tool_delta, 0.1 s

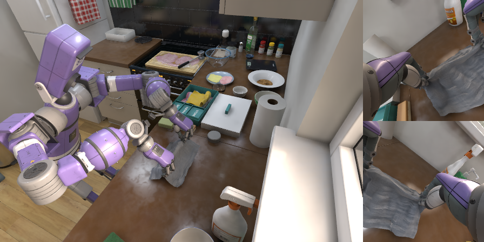R -88 680 485, 4 100 -2, 91 -4 -41, 0, tips 17 41 124, 22 53 126, 8 50 125, -13 47 121. L -18 680 647, 4 100 -1, -91 4 41, 0, tips 14 -37 125, 22 -51 126, 3 -50 126, -12 -47 122. Base. Camera 754, -3 66 75, 100 5 0

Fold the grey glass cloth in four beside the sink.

R500503481495500500500t504538479i496474487m497489494r500500500 L500496481505500500500t507457476i497524487m502514492r500500500 B500500500
